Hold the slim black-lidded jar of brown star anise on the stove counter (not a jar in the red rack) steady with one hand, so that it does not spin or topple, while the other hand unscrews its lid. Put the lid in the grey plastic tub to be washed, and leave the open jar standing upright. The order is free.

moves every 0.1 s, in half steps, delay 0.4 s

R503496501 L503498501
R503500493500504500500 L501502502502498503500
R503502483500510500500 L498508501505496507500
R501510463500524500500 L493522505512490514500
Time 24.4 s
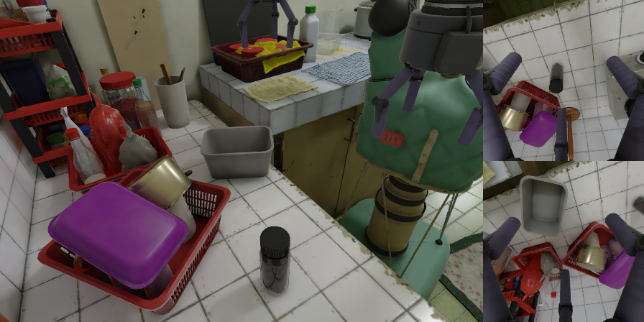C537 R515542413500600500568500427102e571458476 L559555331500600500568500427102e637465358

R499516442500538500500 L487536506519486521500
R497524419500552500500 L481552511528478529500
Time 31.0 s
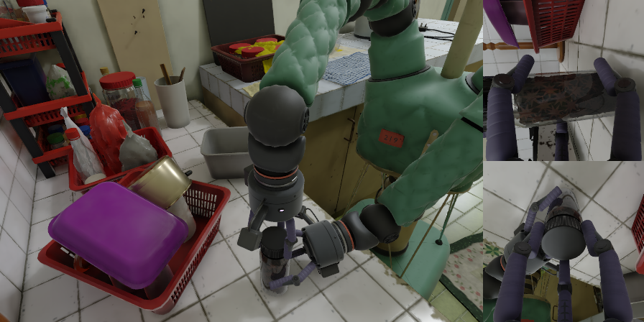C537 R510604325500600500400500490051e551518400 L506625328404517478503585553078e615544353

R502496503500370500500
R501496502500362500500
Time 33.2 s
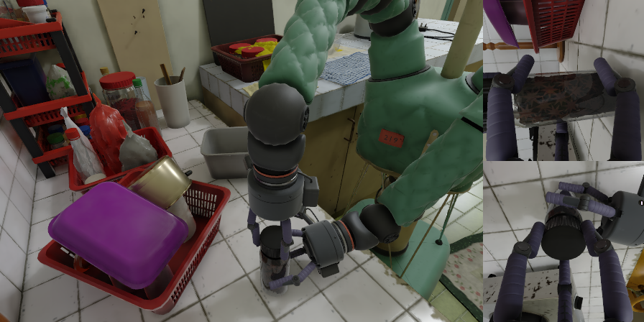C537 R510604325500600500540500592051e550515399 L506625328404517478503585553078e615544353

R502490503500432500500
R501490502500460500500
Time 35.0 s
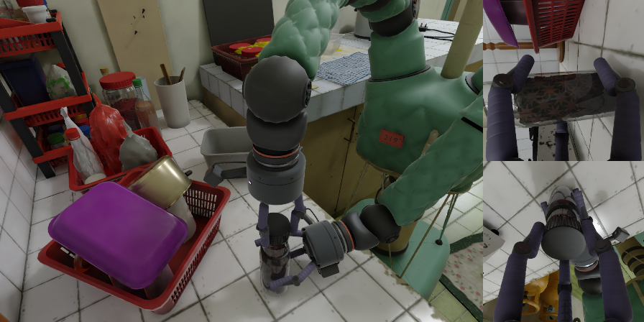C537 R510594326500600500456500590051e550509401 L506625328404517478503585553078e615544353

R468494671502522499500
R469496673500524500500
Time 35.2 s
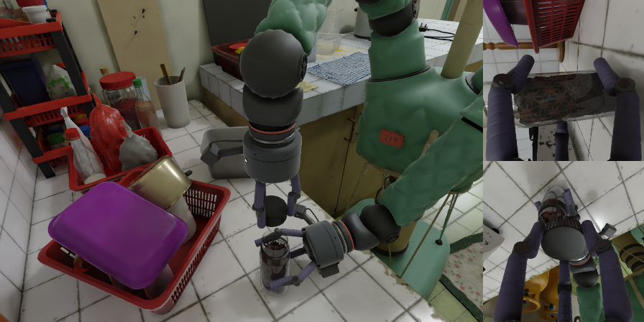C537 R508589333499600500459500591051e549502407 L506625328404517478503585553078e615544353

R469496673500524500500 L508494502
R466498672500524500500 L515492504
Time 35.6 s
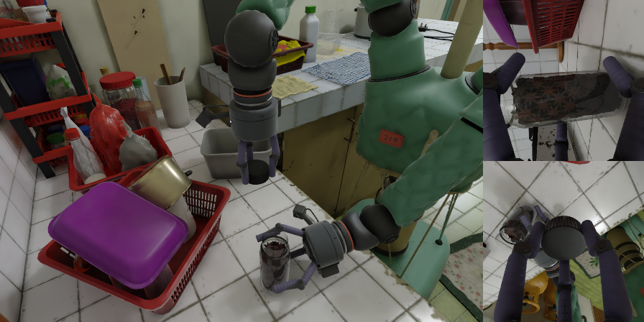C537 R503588359500600500469500595051e544488426 L506625328404518478504585553096e615544353

R468496671503522501500 L563478517
R468500668503520501500 L579470518
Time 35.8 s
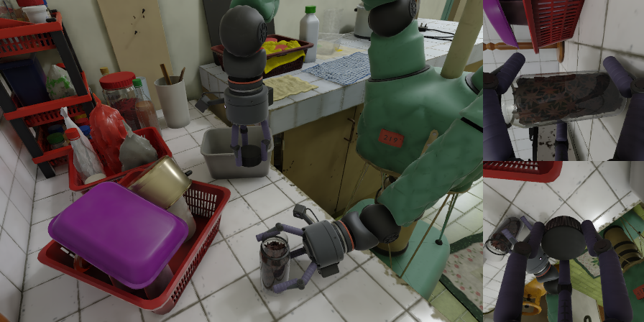C537 R500588373500600500476500597051e543483436 L506625328404518478503585553096e615544353

R471514654500516500500 L589462519
R476532634500512500500 L593456518
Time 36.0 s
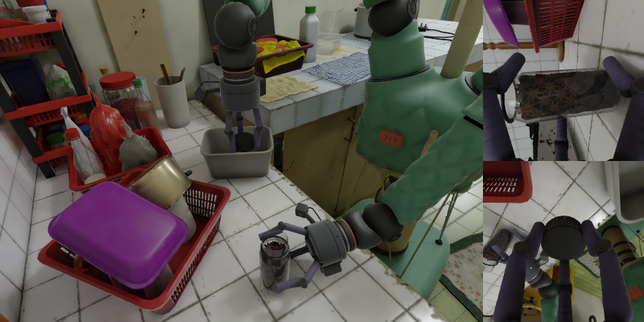C537 R496588387500600499483501598051e543479446 L508625328404518478504585553096e616542353

R483552595501508502500 L586454518
R491564557 L575458514
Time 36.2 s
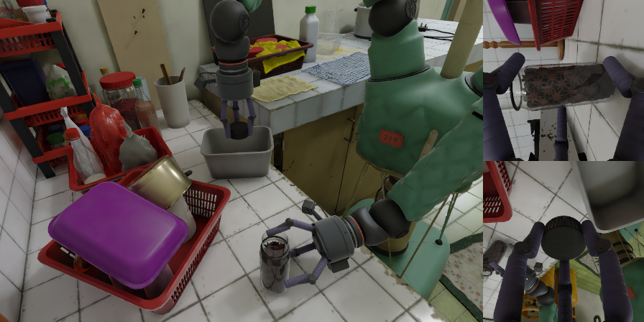C537 R493588402500600500489500599051e543477455 L512623330404518478504585553099e619539352

R497558527 L556466510498500501500
R500544510 L539476504
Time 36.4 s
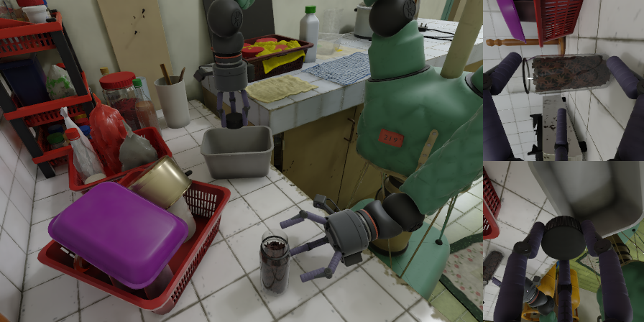C537 R490588415500600500495500600051e544475462 L520621331404518478504585553102e623535352

R501524502 L524484503
R503510501500500500500 L511490502
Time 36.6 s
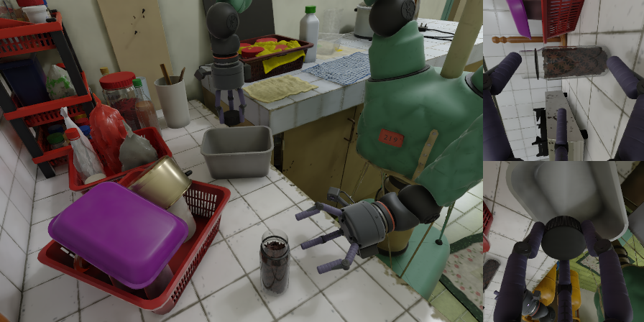C537 R488592425500600499497501600051e543476466 L527617333404518478504585553102e628530352

hold
hold
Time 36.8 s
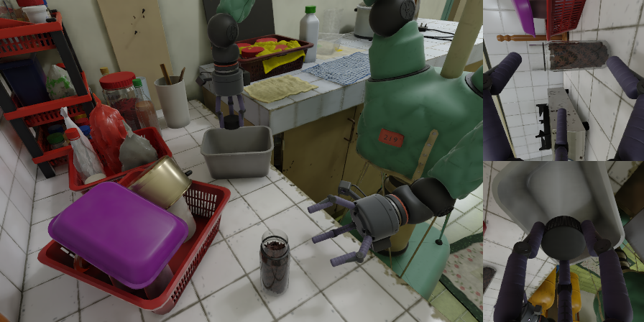C537 R488598428500600500498500600051e541479467 L532614334404518478504585552102e632526352

hold
hold
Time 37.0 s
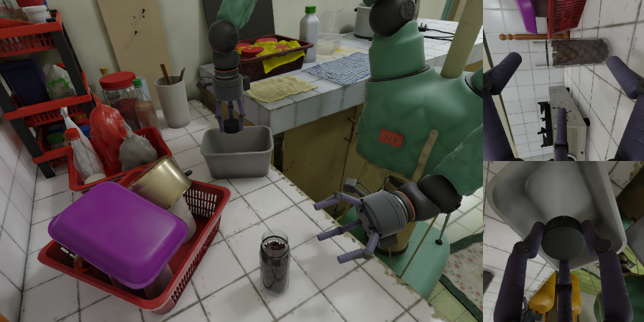C537 R488601428500600500498500600051e540480467 L535613334404518478504585552102e633524351

hold
R505496497 L503498498
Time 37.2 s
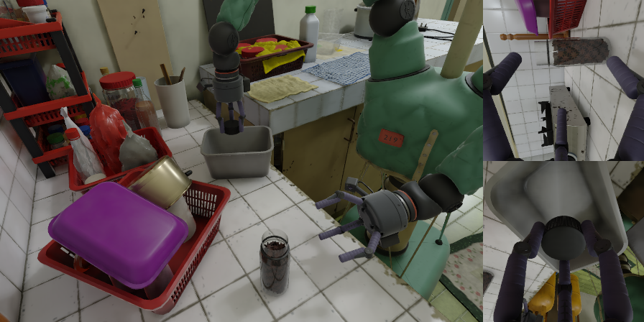C537 R488602428500600500498500600051e539480466 L535613334404518478504585552102e634524352

hold
hold
L504496499
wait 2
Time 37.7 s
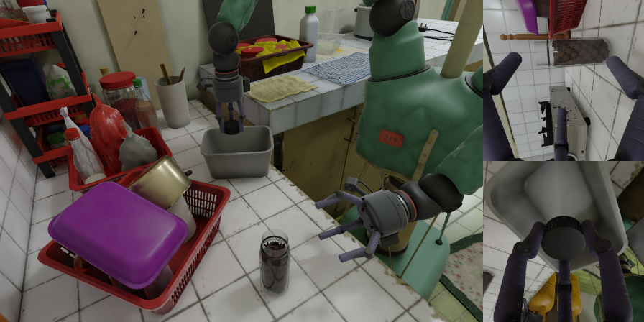C537 R488602428500600500498500600051e539480466 L535613334404518478503585552102e634524352

hold
R503508501
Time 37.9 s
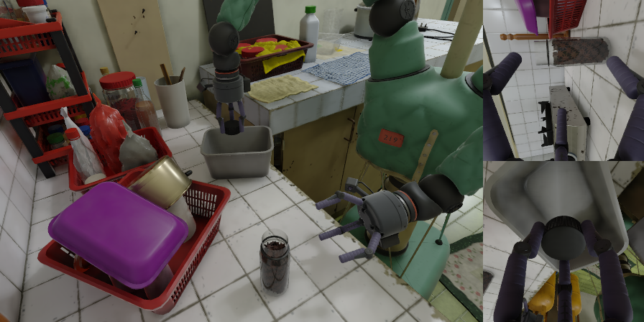C537 R488602428500600500498500600051e539480466 L535613334404518478503585552102e634524351

R503522501
R503546501
R500566500
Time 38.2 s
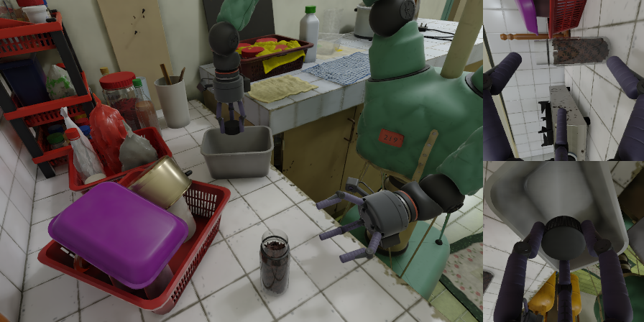C537 R488602428500600500498500600051e539480466 L535613334404518478503585552102e634524351

R500582500
R500590500
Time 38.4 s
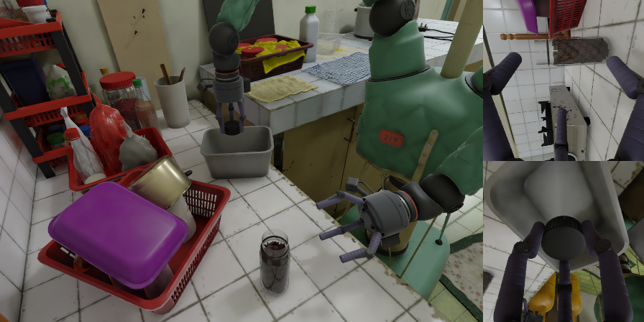C537 R488602428500600500498500600051e539480466 L535613334404518478503585552102e634524351

R503588501
R503580501
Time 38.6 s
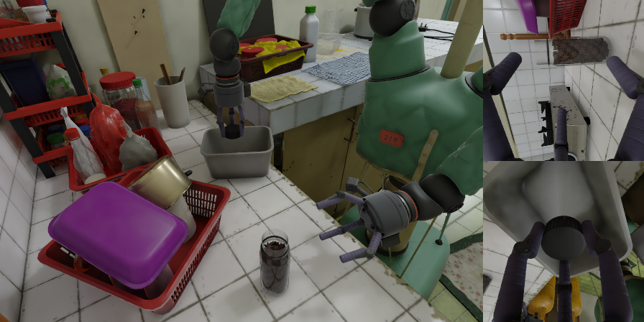C537 R488607428500600500498500600051e538482466 L535613334404518478503585552102e634524351

R503568501
R503560501
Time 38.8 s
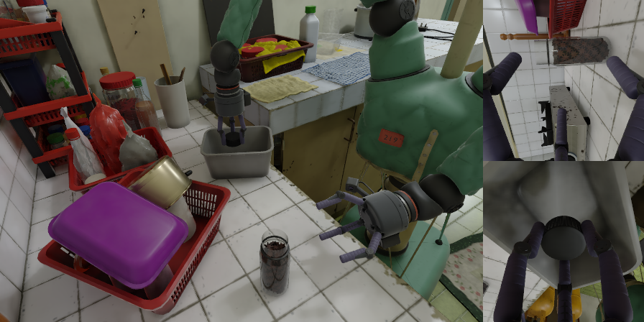C537 R488614428500600500498500600051e535487464 L535613334404518478504585552102e634524351

R503548501
R503538501
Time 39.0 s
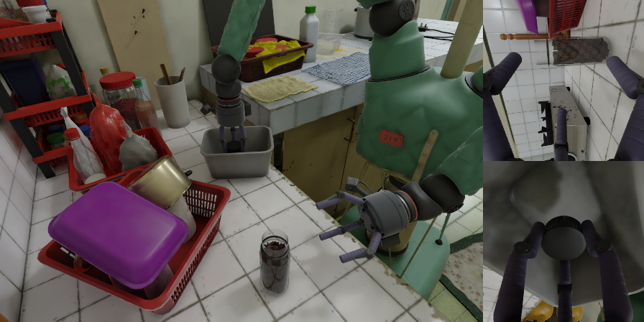C537 R488622428500600500498500600051e532492463 L535613334404518478504585552102e634524351

R503526501
R503516501
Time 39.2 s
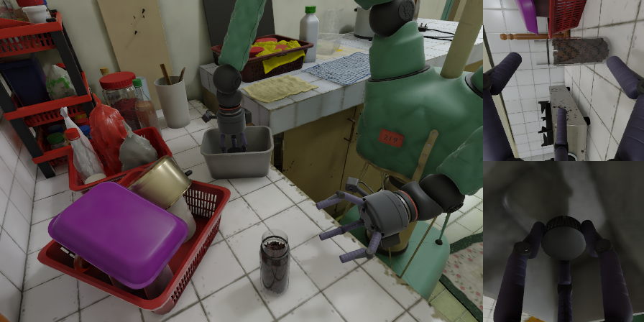C537 R488628428500600500498500600051e529496462 L535613334404518478504585552102e634524351

R503508501
hold
